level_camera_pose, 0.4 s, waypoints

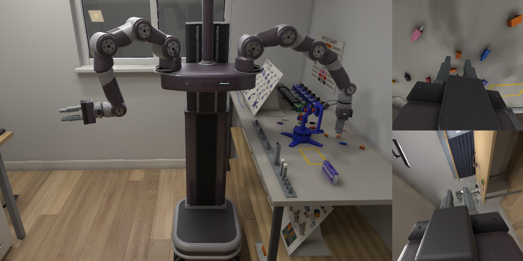R -550 475 1181, -94 0 -35, 3 100 -8, 26. L 738 676 1458, 0 100 0, -28 0 -96, 34. Base. Camera 725, 0 42 91, 100 1 0
R363619545406500465503600492026 L684669614500600500472500404034 B500500500

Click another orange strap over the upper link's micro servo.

L685676614500600500473500404034
